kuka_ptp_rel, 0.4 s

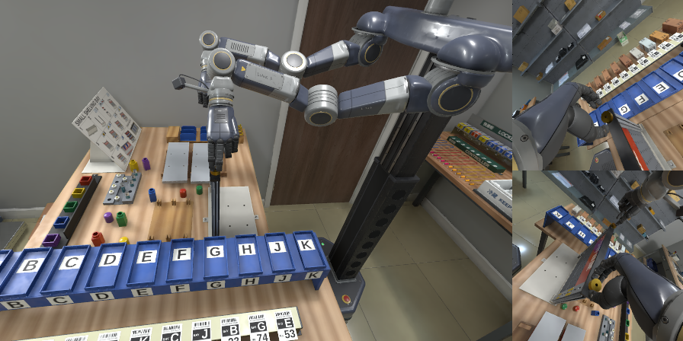R joints -9 79 56 30 -17 -103 -100, 645 -128 1206, 3 2 -100, 0 100 2, 20, tips 15 28 124, 24 63 125, 6 63 125, -10 41 57, -20 38 57. L joints -23 74 31 35 -69 -104 85, 645 191 1222, 0 0 -100, 0 -100 0, 44, tips 15 -17 125, 23 -76 125, 7 -76 125, -10 -40 66, -21 -39 60. Torso joints 821. Base. Camera 657 729 1610, -18 -77 -61, -98 15 10

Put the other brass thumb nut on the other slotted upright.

R: PTP_REL {A1 -0.03, A2 -0.65, A3 0.01, A4 0.15, A5 0.17, A6 0.36, A7 -0.38}
R: GRIP(4.8)
L: PTP_REL {A1 -0.05, A2 -0.01, A3 -0.01, A4 0.10, A5 -0.01, A6 -0.06, A7 -0.04}
L: GRIP(43.7)
